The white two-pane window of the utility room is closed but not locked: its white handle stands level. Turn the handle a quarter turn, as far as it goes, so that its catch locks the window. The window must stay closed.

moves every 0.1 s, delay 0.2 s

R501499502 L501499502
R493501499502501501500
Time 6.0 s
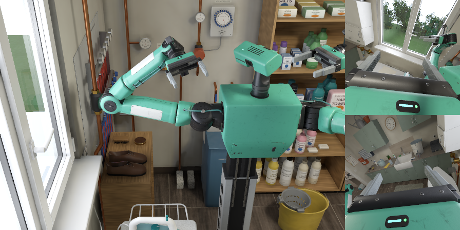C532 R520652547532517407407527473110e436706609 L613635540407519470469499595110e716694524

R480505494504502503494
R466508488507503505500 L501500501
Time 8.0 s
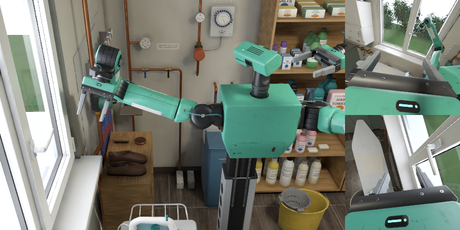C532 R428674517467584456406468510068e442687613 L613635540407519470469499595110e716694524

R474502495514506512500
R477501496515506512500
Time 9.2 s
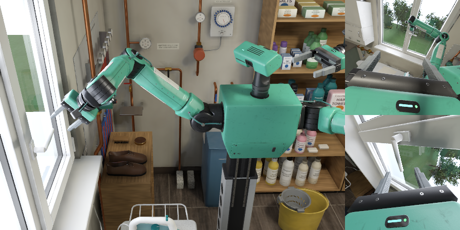C532 R407677514427565519433426498060e460655596 L613635539407519470469499595110e716694524

hold
hold
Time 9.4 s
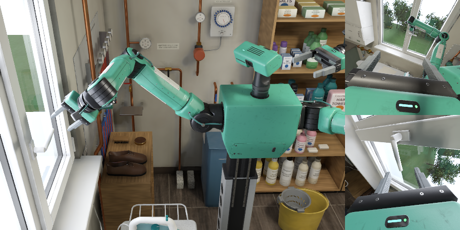C532 R407676514427565519433426498060e460655596 L613635540407519470469499595110e716694524

hold
hold
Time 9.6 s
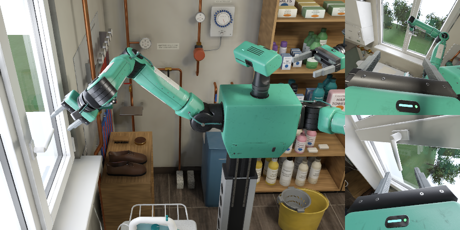C532 R407676515427565519433426498060e460655596 L613635540407519470469499595110e716694524

R503498502
hold
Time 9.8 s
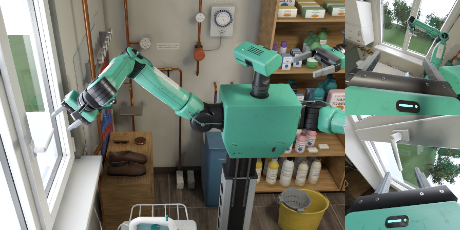C532 R407676514427565519433426498060e460655596 L613635540407519470469499595110e716694524

hold
hold
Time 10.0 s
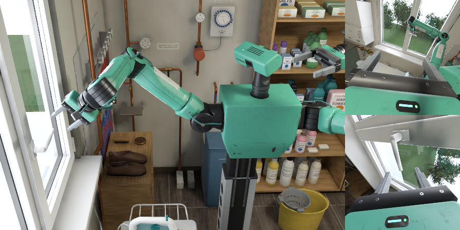C532 R407676515427565519433426498060e460655596 L613635539407519470469499595110e716694524

hold
R495509503500500500493
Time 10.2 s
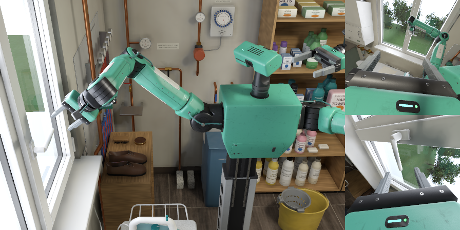C532 R407676515427565519433426498060e460655596 L613635540407519470469499595110e716694524

R487519506500500500485
R482525508
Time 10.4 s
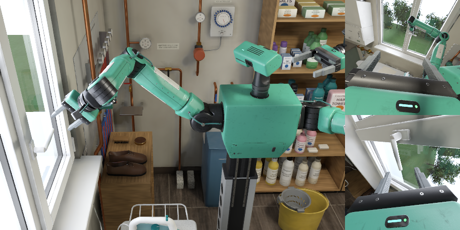C532 R406678515427565519433426498053e459656596 L613635540407519470469499595110e716694524

R480527508500500500494
R479527508e486518502
